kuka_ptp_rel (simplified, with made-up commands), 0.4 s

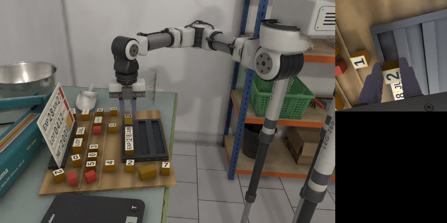R joints 71 89 -88 116 91 -92 -45, 670 -98 77, 0 2 -100, -100 1 0, 24. Torso joints 653. Base. Camera 669 707 521, -14 -87 -47, -99 14 3

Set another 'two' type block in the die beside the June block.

PTP_REL {A1 -0.23, A2 -1.50, A3 -3.15, A4 0.02, A5 -2.71, A6 2.21, A7 0.76}
GRIP(13.9)
SET_torso({t1 2.6})
